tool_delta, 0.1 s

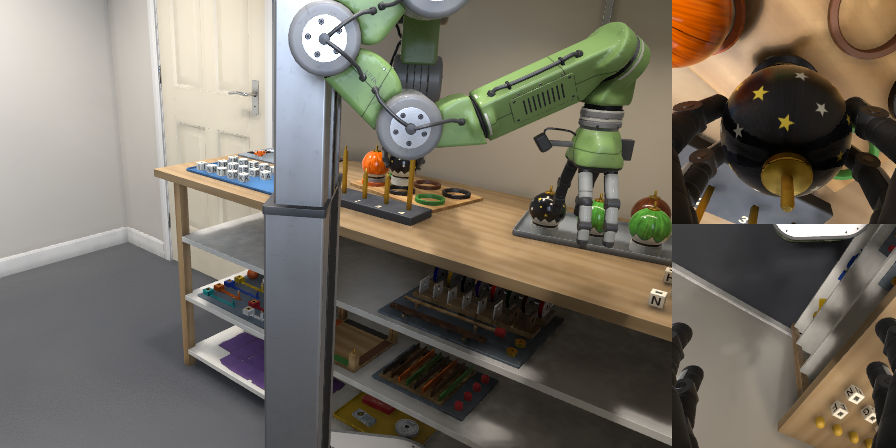R 400 271 834, 0 100 0, 12 0 99, 126, tips 18 -74 147, 18 74 147, -18 74 147, -18 -74 147. L 220 374 1666, 0 100 0, 99 0 -11, 81, tips 19 50 147, 18 -47 147, -18 -45 147, -18 48 147. Base. Camera 478, 1 33 94, 100 -4 0

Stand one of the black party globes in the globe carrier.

R500500500500500500500 L499500502500500500485t500492500i500517499m500516499r500480499 B500500500
